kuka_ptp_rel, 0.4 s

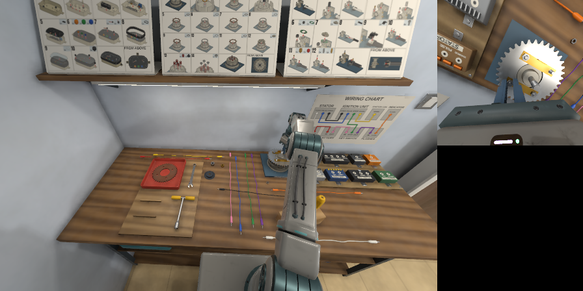R joints 18 66 -3 45 3 69 -54, 724 -227 102, 0 0 -100, -55 83 0, 12. Torso joints 591. Base. Head 2 41. Camera 8 153 761, 75 3 -66, 4 -100 0

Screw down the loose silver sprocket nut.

PTP_REL {A1 -2.76, A2 0.40, A3 -7.43, A4 -0.09, A5 7.07, A6 0.38, A7 41.78}
GRIP(0.1)
